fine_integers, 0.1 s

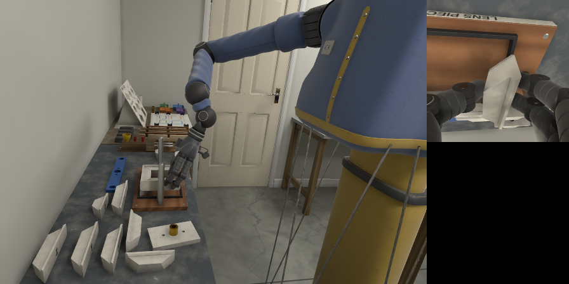R 600 -180 80, 46 13 -88, -4 99 13, 28, tips 0 -25 176, 15 25 178, -15 25 178. Camera 671 725 551, -22 -92 -33, -97 20 9
60041,-18035,8006,-148,26575,1832,2767,0,-2528,17577,1517,2477,17769,-1517,2500,17784

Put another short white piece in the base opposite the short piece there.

60050,-18159,6058,-149,26529,1883,1269,0,17,16536,1517,487,17075,-1517,411,16983
